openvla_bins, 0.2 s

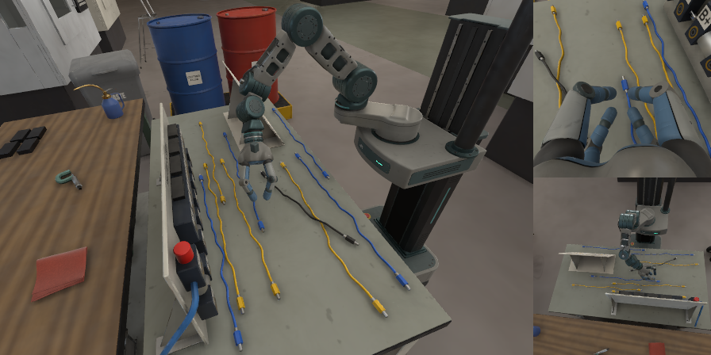R -20 53 794, 12 99 0, -73 9 68, 34, tips 0 -26 158, 26 0 157, 0 26 157, -26 0 157. Base. Camera 632, -6 -76 -65

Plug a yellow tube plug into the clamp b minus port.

127 145 118 130 110 113 53 128 128 128 128 128 128 128 128 128 128 128 128 128 128 128
